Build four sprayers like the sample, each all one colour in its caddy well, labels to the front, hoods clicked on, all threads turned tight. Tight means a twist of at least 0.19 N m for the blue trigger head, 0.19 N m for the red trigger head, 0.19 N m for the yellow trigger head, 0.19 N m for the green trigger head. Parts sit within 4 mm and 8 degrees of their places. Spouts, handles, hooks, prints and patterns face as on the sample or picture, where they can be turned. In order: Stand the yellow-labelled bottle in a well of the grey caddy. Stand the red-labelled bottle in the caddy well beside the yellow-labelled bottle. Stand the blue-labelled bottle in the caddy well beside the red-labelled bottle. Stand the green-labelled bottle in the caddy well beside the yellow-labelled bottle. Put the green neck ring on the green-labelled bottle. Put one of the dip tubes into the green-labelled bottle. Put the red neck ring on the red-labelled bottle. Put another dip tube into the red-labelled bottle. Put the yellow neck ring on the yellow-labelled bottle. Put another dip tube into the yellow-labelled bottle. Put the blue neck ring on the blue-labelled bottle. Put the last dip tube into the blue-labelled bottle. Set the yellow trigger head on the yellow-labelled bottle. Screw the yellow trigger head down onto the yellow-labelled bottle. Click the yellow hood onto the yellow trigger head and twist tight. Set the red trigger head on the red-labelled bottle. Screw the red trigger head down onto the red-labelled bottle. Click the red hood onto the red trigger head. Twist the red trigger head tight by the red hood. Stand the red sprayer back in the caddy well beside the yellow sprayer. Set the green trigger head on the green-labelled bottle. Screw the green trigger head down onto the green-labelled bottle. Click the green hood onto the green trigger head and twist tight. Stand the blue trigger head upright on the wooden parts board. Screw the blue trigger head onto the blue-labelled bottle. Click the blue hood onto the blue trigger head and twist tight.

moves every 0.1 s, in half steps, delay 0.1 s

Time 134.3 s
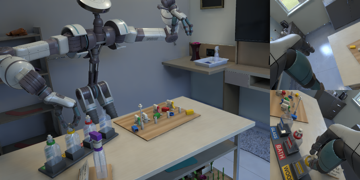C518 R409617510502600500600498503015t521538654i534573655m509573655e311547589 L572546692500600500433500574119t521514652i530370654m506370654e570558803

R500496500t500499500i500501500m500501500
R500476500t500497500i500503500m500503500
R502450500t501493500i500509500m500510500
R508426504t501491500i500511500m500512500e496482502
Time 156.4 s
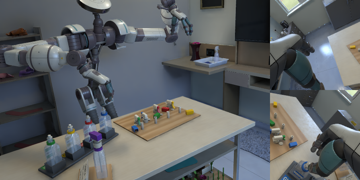C518 R447604557501600500591499458037t521528654i534584654m509584655e311543589 L572546692500600500433500574119t522514652i530370654m506370654e570559803

R598492578500468500500t500502500e581486450
R604508583500466500500
R602522583502464500500
R600532583502464500500
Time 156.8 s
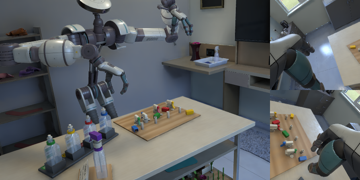C518 R466601572501600500598499478037t521529654i534586654m509586655e326541579 L572546692500600500433500574119t522514652i530370654m506370654e570559802

R600536581500466500500e609502457
R600540581500466498500e615504463
R600542581500466498500e617510467
R596550578502468500500e621518473
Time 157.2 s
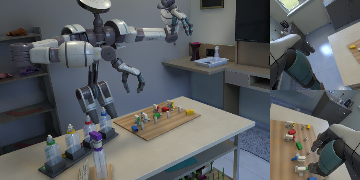C518 R487608589500600500600500504037t521529654i534586654m509586655e350541570 L572546692500600500433500574119t521514652i530370654m506370654e570558803

R596552578502468500500e623524479
R598548576500468498500e622524487
R594554578500468498500e626532495
R594554576500468498500e626534503
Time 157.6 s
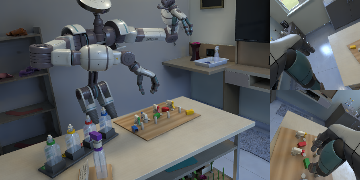C518 R508619605500600501596500528037t521529654i534586654m509586655e376546565 L572546692500600501433500574119t522514652i530370654m506370654e570559802

R594556576500468498500e626538511
R594556576500468498500e624542519
R586554570500470498500e613542525
R576548562500474498500e599540527
